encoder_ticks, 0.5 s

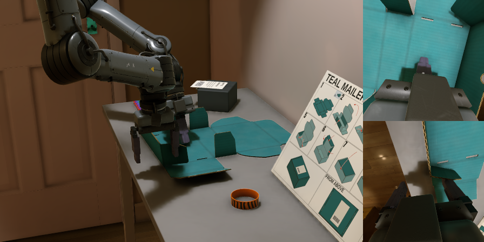R joints 1 25 -39 90 -51 -65 0, 290 -149 54, 1 0 -100, 100 1 1, 93. L joints 23 11 -56 54 -38 -24 -4, 415 -2 20, 9 -45 -89, -100 -4 -8, 0. Torso joints 729. Base. Camera -63 -1580 706, 27 90 -36, 95 -30 -4
2055,2333,1599,3073,1465,1311,2050,93,2311,2173,1416,2668,1617,1770,2005,0,729,0,0,2048

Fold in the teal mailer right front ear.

2079,2277,1569,3043,1481,1273,2055,53,2311,2161,1410,2636,1629,1782,1994,0,728,0,0,2048
